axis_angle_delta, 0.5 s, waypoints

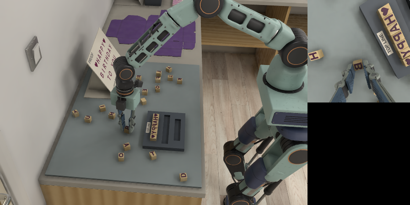R 616 109 844, 1 0 -100, -96 27 -1, 23. Base. Camera 437 1048 1793, 6 -75 -65, -100 -8 1

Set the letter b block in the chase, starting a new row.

position: -1.4 -0.8 3.7; rotation: -0.01 -0.10 0.99 1.5; gripper: 1.4
base: 0.0 0.0 0.0
